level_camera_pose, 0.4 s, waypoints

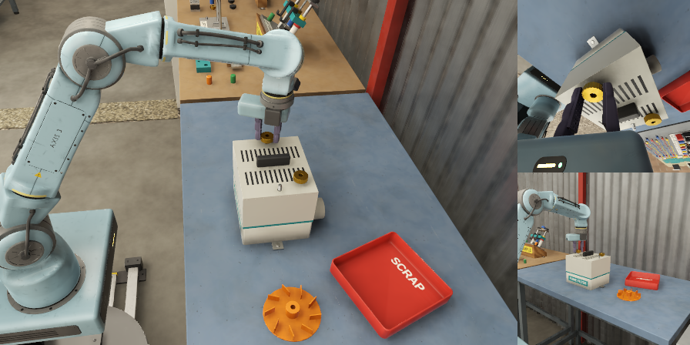R 50 548 708, -1 100 0, 97 1 -23, 28. Base. Camera 715, 2 68 73, 100 -3 0
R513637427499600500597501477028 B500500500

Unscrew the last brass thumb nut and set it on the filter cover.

R512636430500600500579500561000
